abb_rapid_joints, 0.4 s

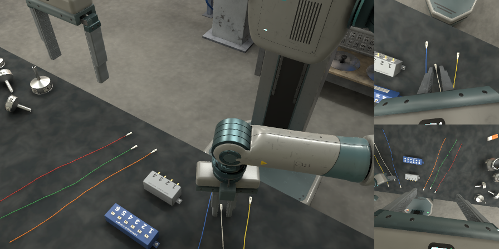R joints 107 33 -77 74 -82 115 -136, 672 -263 1147, 0 0 -100, 0 -100 0, 128. L joints 84 24 -88 91 84 -90 -82, 637 85 832, 0 0 -100, -50 86 0, 22. Torso joints 627. Camera 1011 233 1566, -56 -38 -74, -55 83 0
T_ROB_R: MoveAbsJ [107.2,33.4,-76.9,73.7,-81.8,115.4,-136.2], vmax, fine, tool0;
T_ROB_R: g_MoveTo 128.0;
T_ROB_L: MoveAbsJ [83.7,23.9,-87.9,91.4,84.0,-89.6,-82.3], vmax, fine, tool0;
T_ROB_L: g_MoveTo 22.0;
Set_torso [626.8];

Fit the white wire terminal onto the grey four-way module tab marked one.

T_ROB_L: MoveAbsJ [83.7,23.9,-87.9,91.2,84.1,-89.7,-82.5], vmax, fine, tool0;
T_ROB_L: g_MoveTo 8.0;
